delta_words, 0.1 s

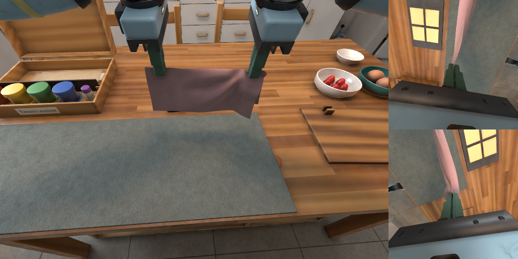R 119 198 320, 2 99 13, 4 -13 99, 2. L -69 199 328, 2 99 13, -4 13 -99, 2. Base. Head 0 50. Camera 408, 0 77 64, 100 0 0

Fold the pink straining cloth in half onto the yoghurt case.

R left 16 up 3 away 23 tipaway 3 cw 1 close 2 L left 16 up 3 away 28 tipaway 3 cw 1 close 2 B500500500
